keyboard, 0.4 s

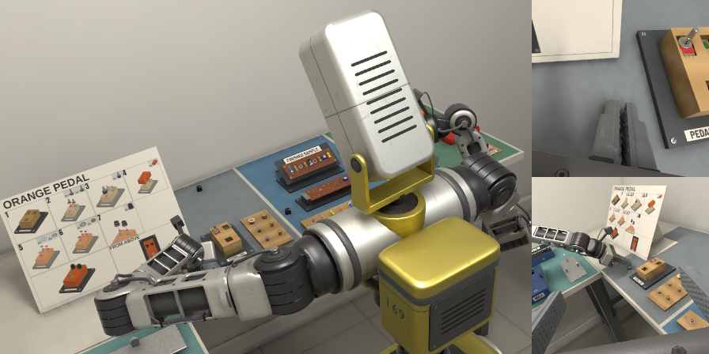R 145 676 1147, -97 23 2, 2 3 100, 110. L -309 948 1146, -9 71 70, 99 -1 13, 5. Base. Camera 982, -7 53 84, 99 14 0

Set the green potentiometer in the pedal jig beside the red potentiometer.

L> r15 w1 x4
